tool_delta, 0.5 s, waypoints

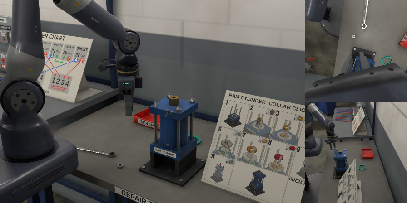R -82 453 1096, 0 100 1, 4 -1 100, 24. Base. Camera 665, -1 36 93, 100 2 0

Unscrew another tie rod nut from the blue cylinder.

R411508425500500590500 B500500500
